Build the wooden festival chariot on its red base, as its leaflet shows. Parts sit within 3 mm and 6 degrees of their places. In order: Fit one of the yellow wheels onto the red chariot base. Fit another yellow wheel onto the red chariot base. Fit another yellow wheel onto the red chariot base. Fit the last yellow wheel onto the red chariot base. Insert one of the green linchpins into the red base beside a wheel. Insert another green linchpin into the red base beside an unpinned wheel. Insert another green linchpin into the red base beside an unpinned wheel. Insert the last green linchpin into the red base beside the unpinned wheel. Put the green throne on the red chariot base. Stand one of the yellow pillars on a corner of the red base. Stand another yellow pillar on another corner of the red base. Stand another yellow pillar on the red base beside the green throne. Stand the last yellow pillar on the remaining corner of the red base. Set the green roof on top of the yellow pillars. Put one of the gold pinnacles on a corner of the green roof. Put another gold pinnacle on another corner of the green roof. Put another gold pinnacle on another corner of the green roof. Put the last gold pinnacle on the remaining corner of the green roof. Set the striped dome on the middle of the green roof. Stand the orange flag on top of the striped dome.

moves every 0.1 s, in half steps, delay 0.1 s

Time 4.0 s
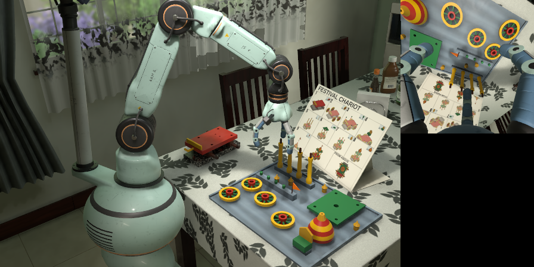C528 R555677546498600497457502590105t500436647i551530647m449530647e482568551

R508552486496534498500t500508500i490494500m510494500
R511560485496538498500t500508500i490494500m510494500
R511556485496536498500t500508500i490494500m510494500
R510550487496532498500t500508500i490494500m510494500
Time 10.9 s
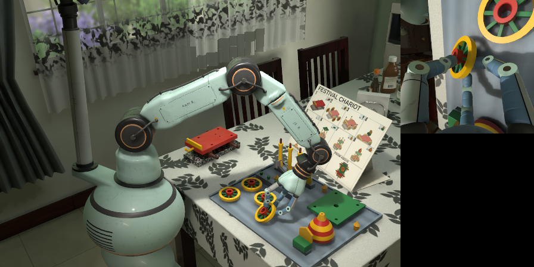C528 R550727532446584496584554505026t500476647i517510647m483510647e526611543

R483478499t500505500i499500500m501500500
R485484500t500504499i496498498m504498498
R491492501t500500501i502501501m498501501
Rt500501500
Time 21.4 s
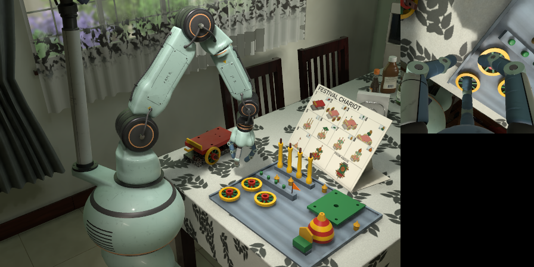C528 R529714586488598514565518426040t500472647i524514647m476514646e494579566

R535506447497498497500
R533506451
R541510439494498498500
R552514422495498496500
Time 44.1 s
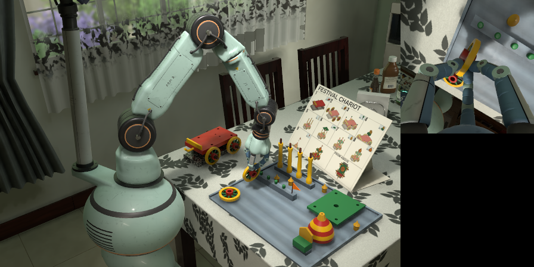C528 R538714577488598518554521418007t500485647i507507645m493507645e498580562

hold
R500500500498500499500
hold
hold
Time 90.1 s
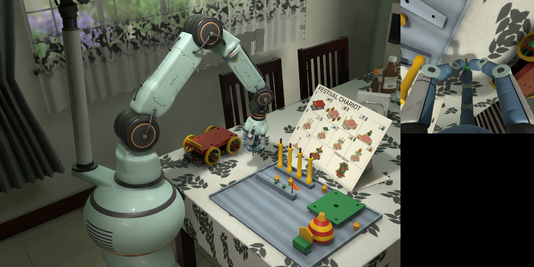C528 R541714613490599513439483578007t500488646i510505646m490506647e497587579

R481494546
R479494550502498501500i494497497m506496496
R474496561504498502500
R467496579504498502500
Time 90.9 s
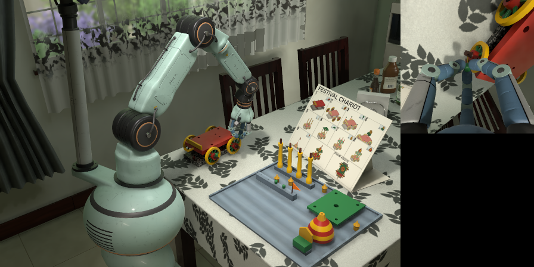C528 R530715640488598516437480575007t500488646i510505646m490506646e492591591

R498520506
hold
R500502500
hold
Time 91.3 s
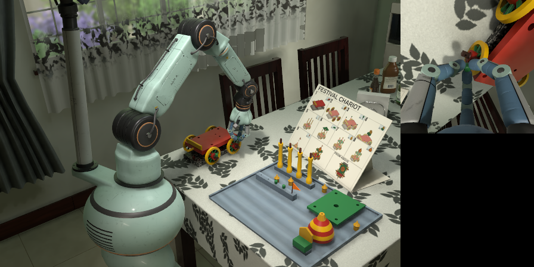C528 R529717641488598516437480575007t500488646i510505646m490506646e493592592

hold
R499506497504500502500
R500512496506502502500
R501514498
R498512504502500501500
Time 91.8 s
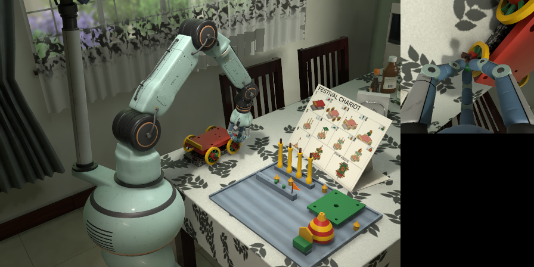C528 R529719640487597519438478575007t500488646i510505646m490506646e494593592

R498512506
R501512503
R502508501
hold
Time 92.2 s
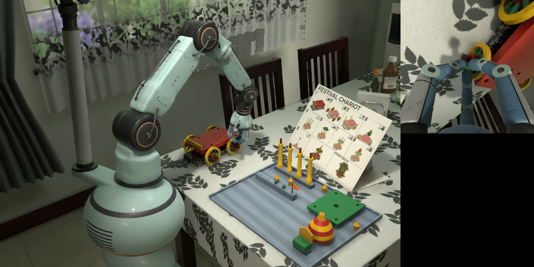C528 R529722641487597519438477575007t500488646i510505646m490506646e495595593

hold
hold
R499506502
R499512502
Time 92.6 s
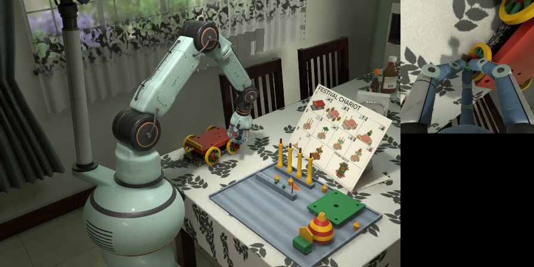C528 R529722641487597519438477575007t500488646i510505646m490506646e495595593

R497514501
R497514501
hold
hold
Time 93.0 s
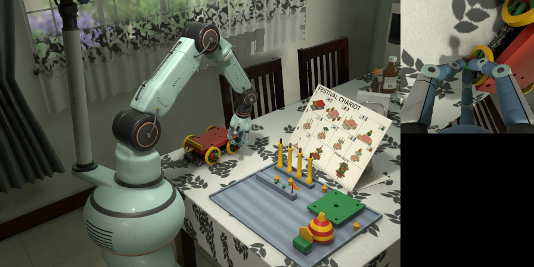C528 R529725641487597519438477575007t500488646i510505646m490506646e496597594

R500500500
hold
hold
Ri495498498
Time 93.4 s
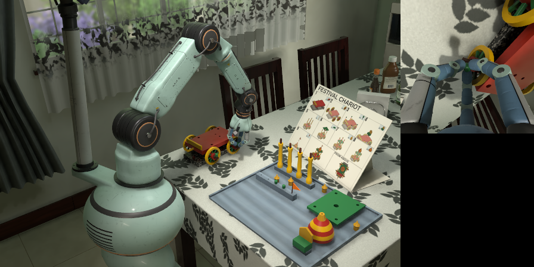C528 R529725641487597519438477575007t500488646i510505646m490506646e496597594

Rt500502499i498499499m503498499
Rt500499500i501500500m499500500
Rt500497500i502501500m498501500
hold
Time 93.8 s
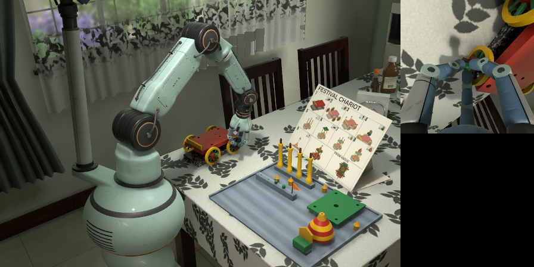C528 R529725641487597519438477575010t500487646i512506647m489506647e496597594

hold
Ri501501500m499501500
Rm499501500
Ri501501500
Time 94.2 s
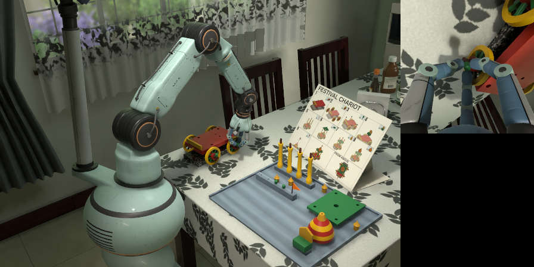C528 R529725641487597519438477575013t500485646i513507646m487507646e496597594

Ri501501500m499501500
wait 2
R501494498
R502482494t500499500
R505468493
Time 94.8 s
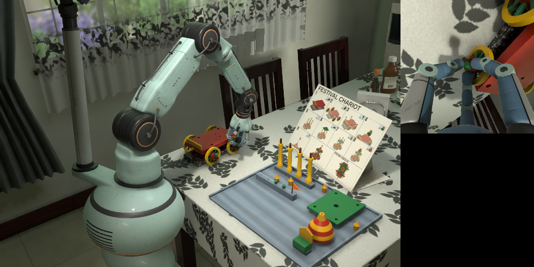C528 R529724641487597519438477575015t500485646i514508646m486508646e495595593

R505460493
R506468490500502500500
R507484488500506500500
R513494475497516501500
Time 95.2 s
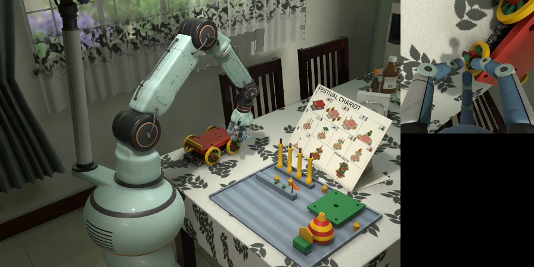C528 R530717639488597520439477576015t500484646i514508646m486508646e494591590

R520498452496528500500
R530498428493544501500
R542500405491560501500
R547500392491568501500
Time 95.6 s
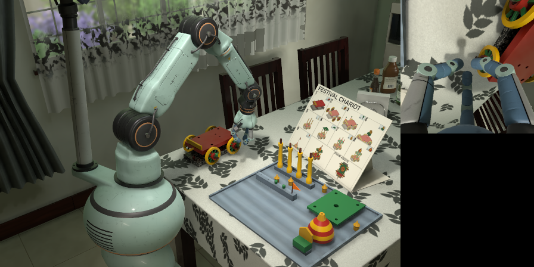C528 R536716627492598519461480590015t500484646i514508646m486508646e496588583

R551500385491574501500
R551500383491576501500
R551500383494576500500
R550500386494572498500
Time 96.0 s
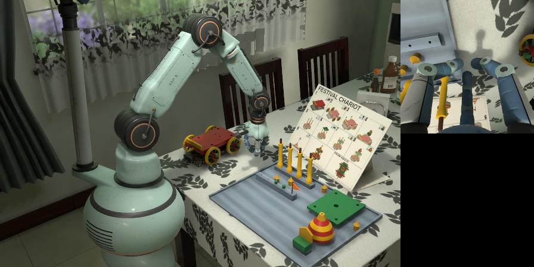C528 R547716601501599516516484598015t500484646i514508646m486508646e499585572

R547500387496570498500
R543504403496562498500
R534512425496548498500
R522520453496532498500
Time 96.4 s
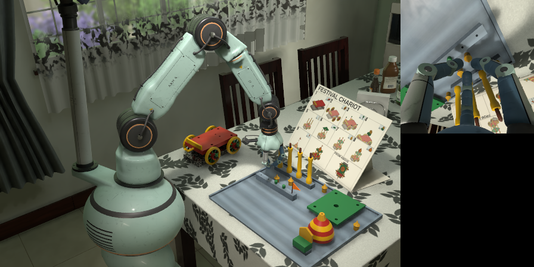C528 R557717578508599512560486579015t500484646i514508646m486508646e503585563

R509526478498516499500
R502522494
hold
R500500500
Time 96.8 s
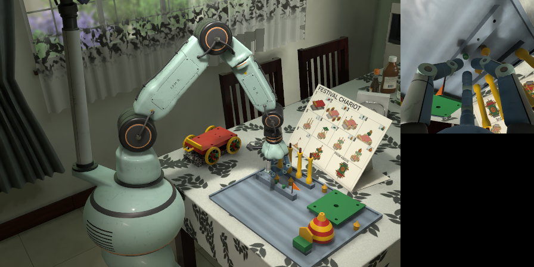C528 R560721574509599510568486572015t500484646i514508646m486508646e506587562

hold
Rt500498500i502501500m498501500
R500506500
R499512502
R499522502i501501500
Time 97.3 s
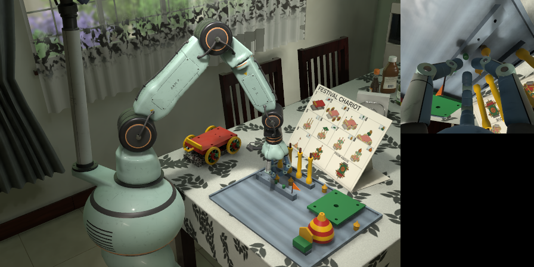C528 R560722574509599510568486572018t500483646i515508646m485508646e507588563

R497534501
R497534501
R500524500
R500514500
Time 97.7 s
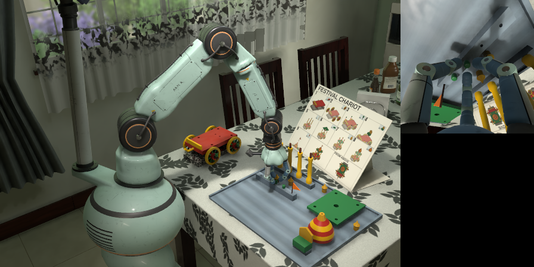C528 R559729574509599510568486572020t500482646i516509646m485509646e510592564

hold
hold
Ri499500500m501500500
Rt500504500i496498500m504498500
hold
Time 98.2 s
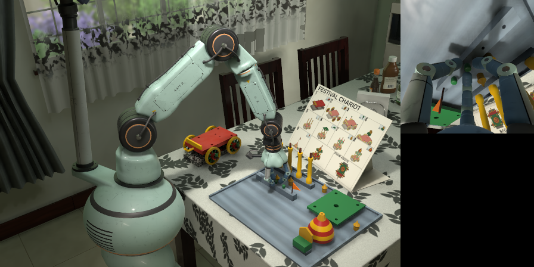C528 R559730574510599510568486572018t500483646i515509646m485509646e510593564

Rt500504501i496497500m504498500
Rt500504501i496497500m504498500
Rt500504500i496497500m504498500
Rt500505500i498499500m504497500
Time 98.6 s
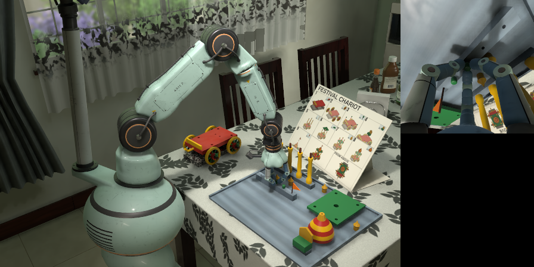C528 R559730574510599510568486572009t500488647i511506647m489507647e510593564

Rt500503498i497498498m503498498
Rt500505497i492496495m507495495
R500496500i492495495m508495495
R500488500i493496496m507496496
